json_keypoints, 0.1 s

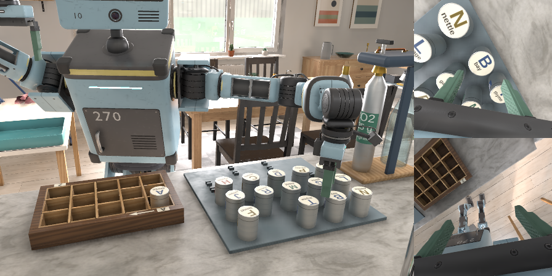R 344 -198 390, 0 0 -100, 0 -100 0, 110. L 466 606 103, 0 -1 -100, 91 -41 1, 68. Base. Camera 1223 327 505, -94 -3 -35, -3 100 1
{"right": {"points": [344.3, -197.9, 510.1, 344.4, -132.9, 390.1, 344.6, -262.9, 390.1]}, "left": {"points": [465.2, 607.1, 223.2, 505.9, 588.1, 103.4, 425.4, 624.5, 102.9]}, "base": [0.0, 0.0, 0.000]}

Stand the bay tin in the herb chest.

{"right": {"points": [344.6, -197.9, 510.1, 344.6, -132.9, 390.1, 344.7, -262.9, 390.2]}, "left": {"points": [465.3, 627.3, 222.2, 506.2, 609.1, 102.4, 425.6, 645.4, 102.0]}, "base": [-0.2, -0.1, 0.000]}
